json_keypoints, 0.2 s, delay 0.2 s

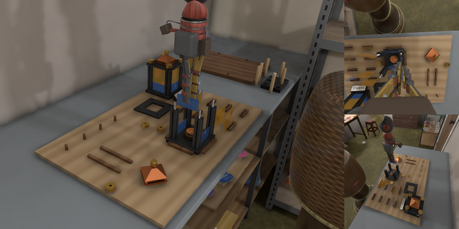R 430 283 180, -1 0 -100, -15 99 0, 2. Camera -21 871 546, 56 -66 -50, -74 -67 5
{"arm": {"points": [430.5, 282.9, 300.0, 431.5, 272.2, 180.0, 428.2, 293.5, 180.0]}}

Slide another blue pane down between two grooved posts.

{"arm": {"points": [430.7, 283.1, 276.3, 431.6, 273.2, 156.3, 428.6, 293.0, 156.3]}}
